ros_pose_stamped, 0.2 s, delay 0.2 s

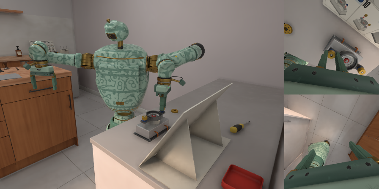R 431 -372 153, 0 0 -100, 0 -100 0, 110. L 506 301 109, 0 0 -100, 96 -27 0, 24. Base. Camera 1318 273 447, -94 -9 -32, -10 99 2
right_pose: {position: {x: 0.4309, y: -0.3718, z: 0.1529}, orientation: {x: 1.000, y: 0.001, z: -0.001, w: 0.001}}
right_gripper: {position: 0.1100}
left_pose: {position: {x: 0.5057, y: 0.3005, z: 0.1092}, orientation: {x: 0.797, y: 0.604, z: 0.002, w: 0.000}}
left_gripper: {position: 0.0242}
base: {forward: 0.0000, left: 0.0000, turn_left: 0.000}

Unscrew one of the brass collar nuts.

right_pose: {position: {x: 0.4308, y: -0.3722, z: 0.1529}, orientation: {x: 1.000, y: 0.001, z: -0.001, w: 0.000}}
left_pose: {position: {x: 0.5051, y: 0.3007, z: 0.1117}, orientation: {x: 0.795, y: 0.606, z: 0.003, w: 0.001}}
left_gripper: {position: 0.0342}
base: {forward: 0.0001, left: 0.0000, turn_left: 0.000}
